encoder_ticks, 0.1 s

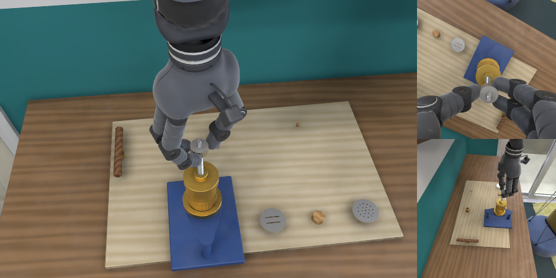R joints 128 23 -110 102 -79 32 75, 738 -55 1065, 0 -1 -100, -2 100 -1, 17, tips 0 -20 176, 15 19 177, -15 20 178. Torso joints 549. Camera 424 88 1551, 53 -26 -81, -46 -89 -1
3500,2310,796,3212,1144,2409,2897,17,0,-20,176,15,19,177,-15,20,178,549

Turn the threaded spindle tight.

3507,2312,790,3217,1154,2412,3158,2,0,-9,172,15,12,175,-15,11,175,548
